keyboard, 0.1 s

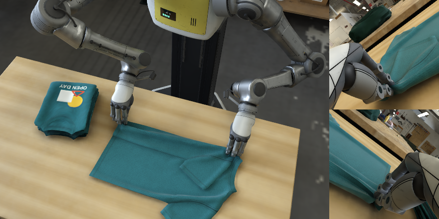R -157 1073 747, -10 94 -33, -30 -35 -89, 0, tips 17 44 134, 26 52 135, 7 54 136, -11 51 131. L 236 1074 616, -12 93 -34, 29 35 89, 0, tips 17 -43 135, 26 -55 136, 6 -54 137, -11 -51 131. Base. Camera 1908, 0 80 60, 100 0 0

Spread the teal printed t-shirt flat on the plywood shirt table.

R> d1 f2 w5 L> d1 f1 w4
